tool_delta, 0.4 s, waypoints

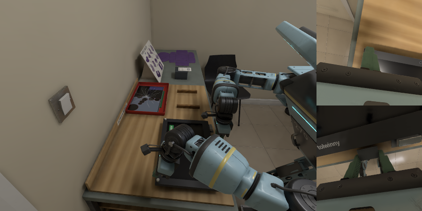R 288 611 570, 0 100 0, 11 0 99, 45. L -18 555 351, -37 93 4, 11 1 99, 0. Base. Camera 656, -1 57 82, 100 2 0

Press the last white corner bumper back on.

R511556462499499500486 L500500500500500500500
